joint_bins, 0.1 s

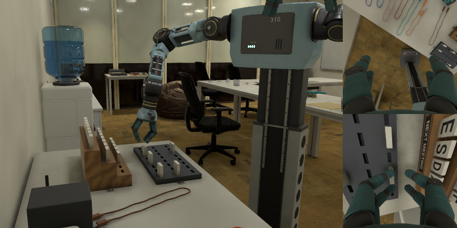R joints 1 85 -47 113 46 -47 77, 336 -426 101, 19 -12 -97, 83 -51 22, 20, tips 19 -18 131, 19 18 131, -19 18 131, -19 -18 131. L joints 138 36 -122 78 -54 98 -56, 503 233 562, 0 0 -100, 0 -100 0, 112, tips 19 66 131, 19 -66 131, -19 -66 131, -19 66 131. Torso joints 823. Base. Camera 1219 461 468, -76 -62 -20, -64 77 1

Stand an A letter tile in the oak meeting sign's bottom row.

127 127 127 126 127 129 128 46 128 128 128 128 128 128 128 128 128 128 128 128 128 128 128 128 128 128 128 255 128 128 128 128 128 128 128 128 128 128 128 128 128 128 128 128
